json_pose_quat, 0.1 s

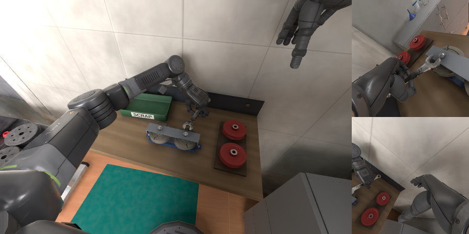R 473 -160 1264, 0 0 -100, 100 0 0, 96, tips 15 -12 123, 21 106 124, 4 106 125, -13 107 122, -28 104 102. L 533 26 945, 1 -10 -100, 32 94 -9, 5, tips 18 -32 106, 18 -60 108, 7 -45 63, -10 -42 56, -22 -41 51. Base. Head 14 46. Camera 82 -2 1415, 66 18 -73, 24 -97 -2
{"right": {"position": [0.473, -0.160, 1.264], "rotation": [0.000, 0.707, 0.707, 0.001], "gripper": 0.096, "thumb": [0.015, -0.012, 0.123], "index": [0.021, 0.106, 0.124], "middle": [0.004, 0.106, 0.125], "ring": [-0.013, 0.107, 0.122], "little": [-0.028, 0.104, 0.102]}, "left": {"position": [0.533, 0.026, 0.945], "rotation": [0.012, 0.162, 0.986, -0.048], "gripper": 0.005, "thumb": [0.018, -0.032, 0.106], "index": [0.018, -0.060, 0.108], "middle": [0.007, -0.045, 0.063], "ring": [-0.010, -0.042, 0.056], "little": [-0.022, -0.041, 0.051]}, "base": [0.000, 0.000, 0.000], "head": [0.245, 0.802]}

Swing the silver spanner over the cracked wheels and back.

{"left": {"position": [0.528, 0.026, 0.942], "rotation": [0.021, 0.168, 0.984, -0.048], "gripper": 0.000, "thumb": [0.017, -0.036, 0.104], "index": [0.019, -0.053, 0.105], "middle": [0.007, -0.044, 0.063], "little": [-0.022, -0.042, 0.051]}, "base": [0.000, 0.000, -0.001]}
